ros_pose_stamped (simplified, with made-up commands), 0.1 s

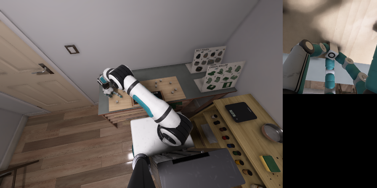R 559 412 859, 0 0 -100, -73 69 0, 15, tips 0 -16 146, 113 -36 129, 10 14 147, -8 11 146, -109 -35 133. Base. Head -10 60. Camera 9 178 1747, 49 -9 -87, -17 -98 0
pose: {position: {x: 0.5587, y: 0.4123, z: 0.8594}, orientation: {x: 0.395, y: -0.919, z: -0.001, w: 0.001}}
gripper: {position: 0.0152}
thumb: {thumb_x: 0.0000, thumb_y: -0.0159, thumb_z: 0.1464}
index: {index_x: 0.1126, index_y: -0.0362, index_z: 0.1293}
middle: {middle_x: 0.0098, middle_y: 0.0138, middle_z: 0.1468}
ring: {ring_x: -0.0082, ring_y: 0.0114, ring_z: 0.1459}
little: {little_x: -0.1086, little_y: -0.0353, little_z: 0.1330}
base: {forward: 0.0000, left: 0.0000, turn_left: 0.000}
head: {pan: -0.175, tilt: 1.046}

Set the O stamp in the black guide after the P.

pose: {position: {x: 0.5586, y: 0.4125, z: 0.8730}, orientation: {x: 0.395, y: -0.919, z: -0.001, w: 0.001}}
gripper: {position: 0.0002}
thumb: {thumb_x: 0.0000, thumb_y: -0.0060, thumb_z: 0.1417}
index: {index_x: 0.1069, index_y: -0.0344, index_z: 0.1339}
middle: {middle_x: 0.0049, middle_y: 0.0069, middle_z: 0.1431}
ring: {ring_x: -0.0045, ring_y: 0.0066, ring_z: 0.1425}
little: {little_x: -0.1046, little_y: -0.0343, little_z: 0.1361}
head: {pan: -0.177, tilt: 1.046}
